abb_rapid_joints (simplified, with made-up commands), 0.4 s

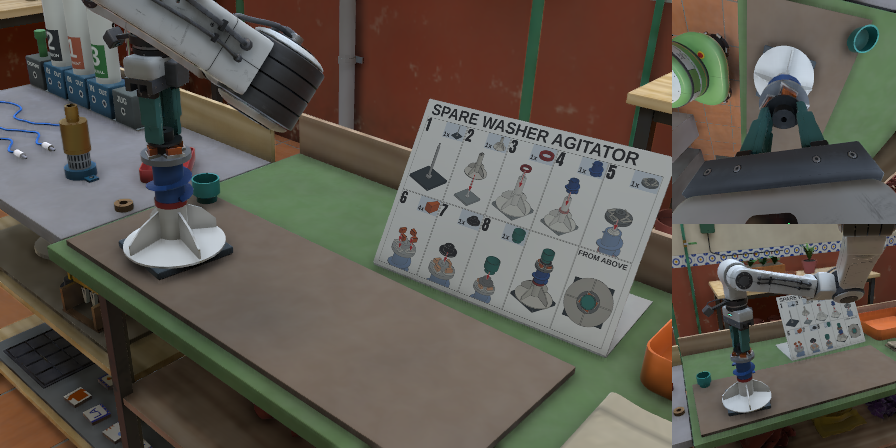R joints 33 53 -102 129 54 -104 165, 661 203 223, 0 0 -100, 94 35 0, 36. Torso joints 615. Base. Camera 38 -763 635, 64 62 -46, 69 -72 1
MoveAbsJ [32.9,53.0,-101.8,128.7,53.8,-104.4,164.6], v10, fine, tool0;
g_MoveTo 35.7;
Set_torso [615.3];
Set_base [0.0,0.0,0.0];

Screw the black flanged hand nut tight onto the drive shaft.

MoveAbsJ [31.3,63.0,-106.7,129.4,58.8,-95.2,125.2], v100, fine, tool0;
Set_base [0.2,-0.2,0.0];
